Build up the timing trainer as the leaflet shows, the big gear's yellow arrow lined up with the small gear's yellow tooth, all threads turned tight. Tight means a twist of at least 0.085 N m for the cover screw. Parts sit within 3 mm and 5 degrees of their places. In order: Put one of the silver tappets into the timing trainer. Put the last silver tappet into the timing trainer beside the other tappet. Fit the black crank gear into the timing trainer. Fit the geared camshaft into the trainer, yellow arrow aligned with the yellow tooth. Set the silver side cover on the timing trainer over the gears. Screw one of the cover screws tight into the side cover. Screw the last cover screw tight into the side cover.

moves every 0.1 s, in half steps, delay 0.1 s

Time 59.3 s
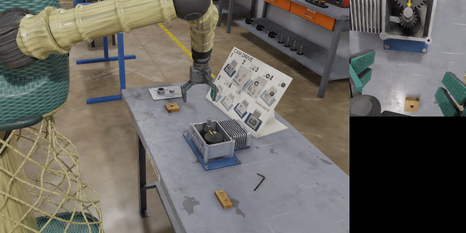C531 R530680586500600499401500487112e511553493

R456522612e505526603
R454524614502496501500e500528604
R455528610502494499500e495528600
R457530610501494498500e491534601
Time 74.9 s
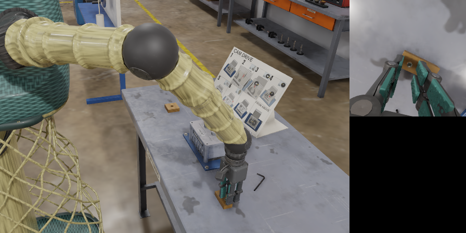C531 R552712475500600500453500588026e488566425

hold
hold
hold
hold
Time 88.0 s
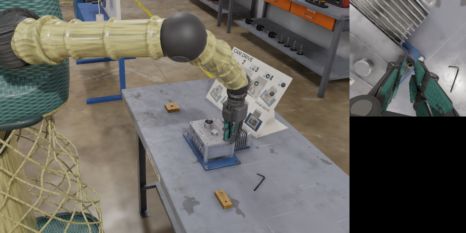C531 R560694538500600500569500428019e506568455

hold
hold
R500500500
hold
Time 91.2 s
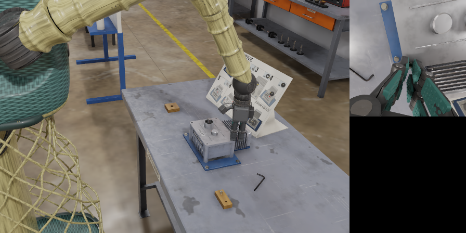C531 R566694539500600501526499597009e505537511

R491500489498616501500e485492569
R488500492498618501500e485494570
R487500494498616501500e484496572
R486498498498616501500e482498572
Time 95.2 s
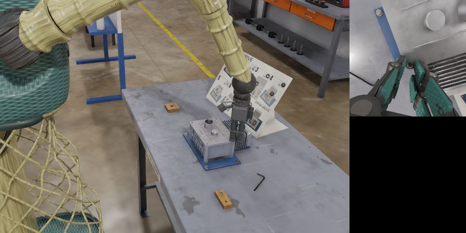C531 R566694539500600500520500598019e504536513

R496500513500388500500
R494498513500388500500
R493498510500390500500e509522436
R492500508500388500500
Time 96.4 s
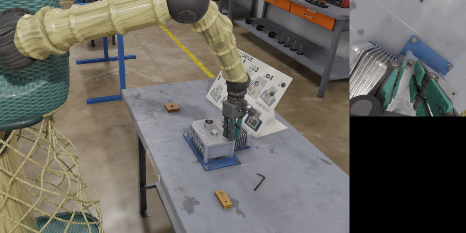C531 R561694542500600500427500431019e508551476

R493498490500392500500
R494500490500394500500e497530458
R499500489500394500500
R501502490499396502500e495548445
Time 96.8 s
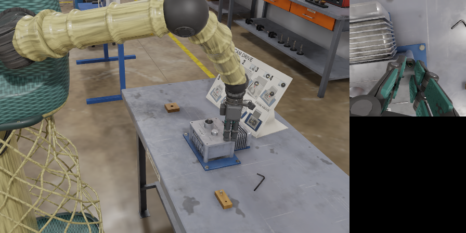C531 R559694540500600500499500400019e507557467

R505500491500398500500e491586419
R505502489500408500500e488590422
R507500490500422500500e491554456
R503500497500454500500
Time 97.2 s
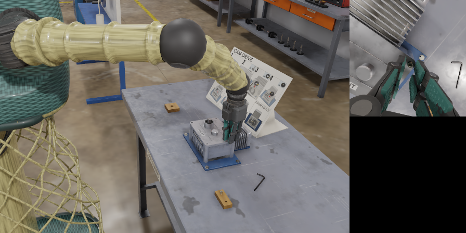C531 R560694538500600500566500425019e505571453

R499498504500484500500
hold
hold
hold
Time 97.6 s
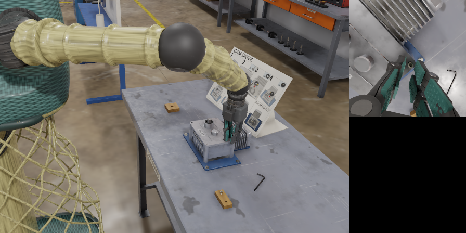C531 R560694538500600500576500435019e505574451

hold
R501500502
hold
R499500502
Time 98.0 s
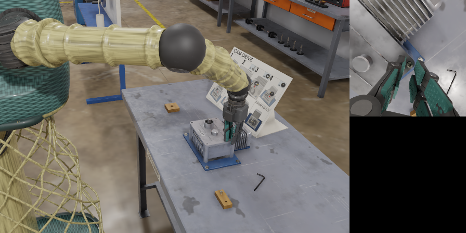C531 R561694538500600500576500435019e505574451

hold
hold
hold
R499500502500500500481
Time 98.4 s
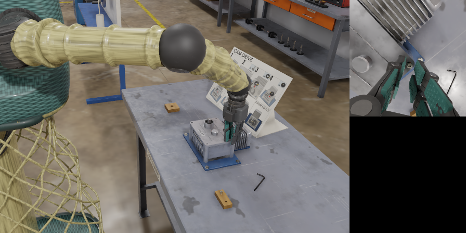C531 R561694538500600500576500435019e505574451

hold
hold
R500498500
R498498501500514500500
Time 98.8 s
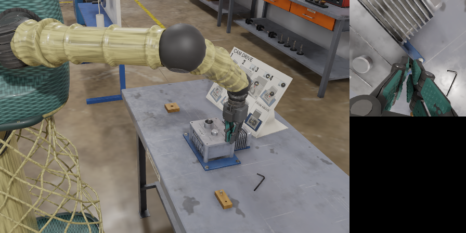C531 R561694538500600500576500435008e505574451

R497498503500542500500
R494498507500570500500e504470522
R493498510500592500500e511432559
R494498513500602500500e509420571
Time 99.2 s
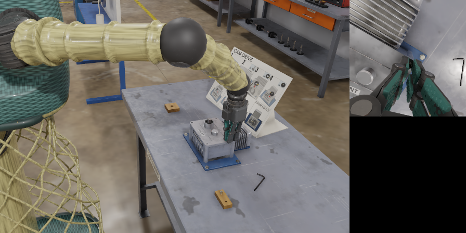C531 R560695539500600500546501411008e506571454

R496498513498604499500e507446558
R498498514498606499500e505470541
R501498513500606500500e504474537
R503498511502606501500e504474538
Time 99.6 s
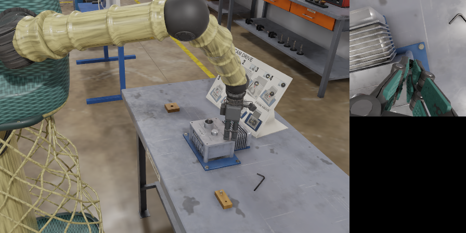C531 R560695541500600500468500405008e507559466

R505498512500606500500e501472540
R507498510500610500500e502474544
R508498508500610500500e502476544
R509498505501610498500e500474544
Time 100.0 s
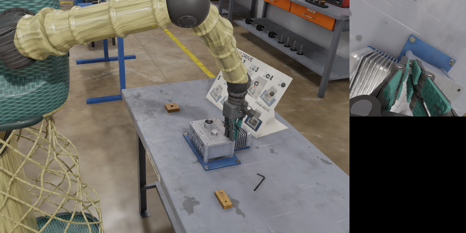C531 R561695543499600500409500458008e508553475

R510498503501610498500
R510498501498610499500
R511498499498612499500
R509498496498610499500e498474553
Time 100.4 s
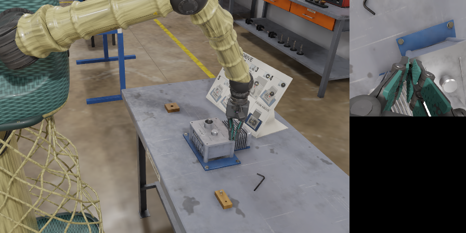C531 R564695543500600500408500539008e508548485

R508498494498610499500
R507498491498612499500
R505498491498610499500
R501498490498610499500
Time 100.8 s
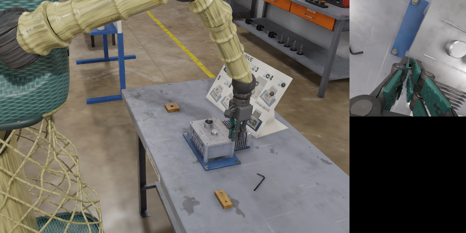C531 R566695541500600501458499591008e507542496

R499498489498610499500e490480557
R497498489498610499500
R494498490498610499500
R492498492498608499500
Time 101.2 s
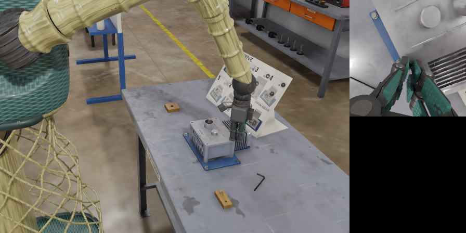C531 R566695539500600500548500588008e505538508

R490498493500608500500
R487498494500612500500
R487498496500610500500e485492560
R486498498500610500500e486496558
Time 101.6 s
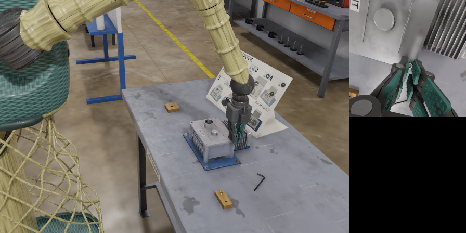C531 R564695537500600500597500524008e502535522

R487498501499610502500e484498564
R486498504498606501500e484502566
R488498505498594499500e483502560
R491498504500574500500
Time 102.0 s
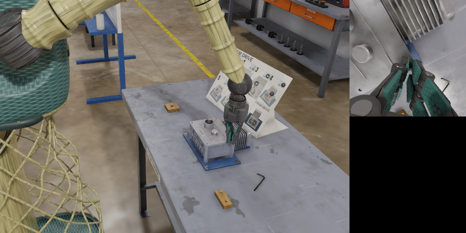C531 R561695538500600500584500446008e499534535

R495498503500542500500
hold
hold
hold
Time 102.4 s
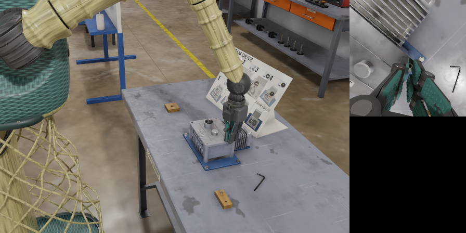C531 R561695538500600500567500426008e497535541

R498498499500498500510
hold
hold
hold
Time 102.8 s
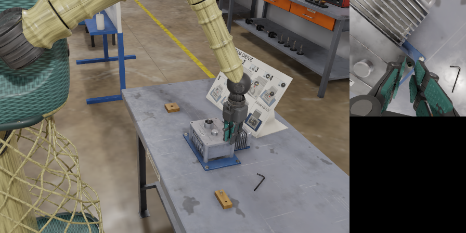C531 R561694538500600500568500427019e497535541

hold
R502500501498482499500
R505498497500452500500
R507496496500422500500
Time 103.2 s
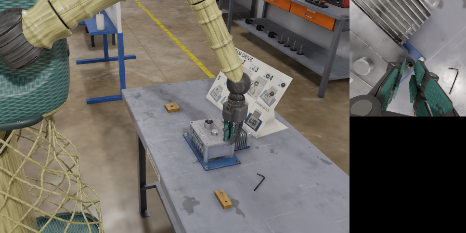C531 R561694538500600500575500434019e497535541

R510498494500400500500
R511500497500392500500
R513500499500392500500e518504428
R512498503500392500500
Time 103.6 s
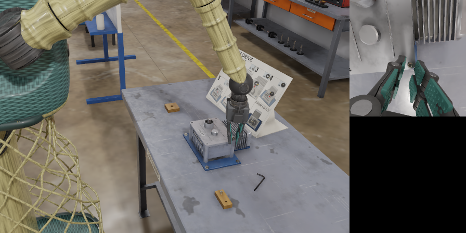C531 R563694537500600500600500503019e500534529

R511498505500390500500
R510498507500390500500
R508500508499390502500
R506500510499390502500e514518433
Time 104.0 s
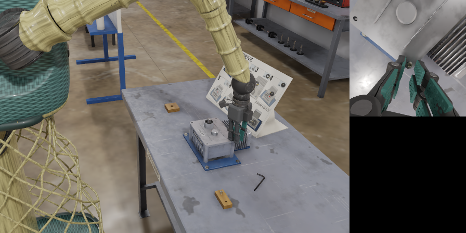C531 R565694538500600500566500575019e503536516

R505500512502390501500
R501500513502390501500
R498500514500390500500
R496500513500390500500
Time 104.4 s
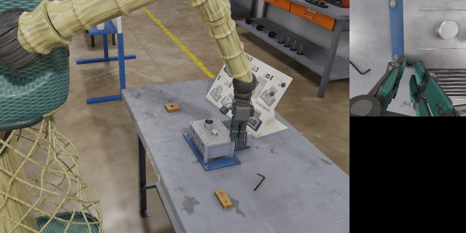C531 R566694541500600500488500599019e506540502

R492500512500390500500e508526440
R491500510502388501500
R490500506502390501500
R488500505500392500500
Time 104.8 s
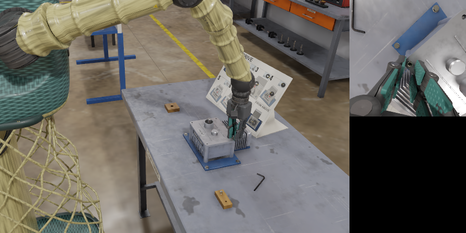C531 R565694543500600500418500557019e508545490

R488500507500390500500e502526449
R486498504500388500500e500528446
R487500496500392500500e499528450
R487502494500390500500e499528452
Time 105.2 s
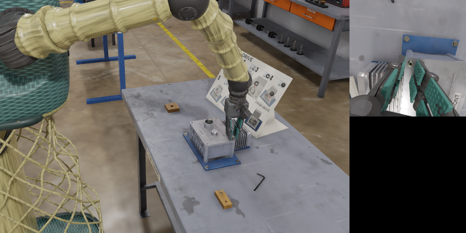C531 R562694544500600500402500478019e508550479

R490500493500390500500e498528454
R491500493500392500500e497526458
R492500492500394500500e497526460
R494500490500394500500e496526462
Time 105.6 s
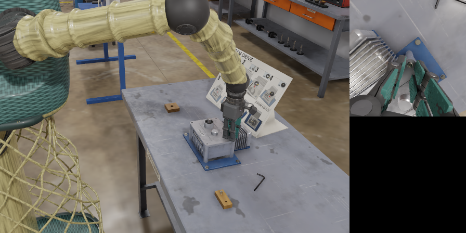C531 R560694542500600500450500414019e508556470

R497500489500394500500e496526463
R499500487499394502500e495536457
R502500492499398502500e494564440
R505500491500402500500e490580431
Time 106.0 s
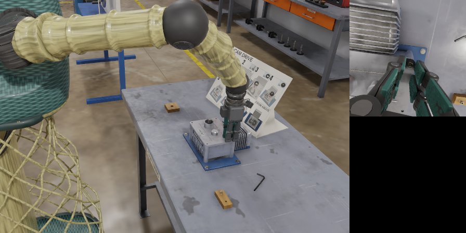C531 R560694539500600500526500403019e507562461

R505502489500412500500e491556452
R504500493500430500500e495524480
R502498501500464500500
R499498504500490500500
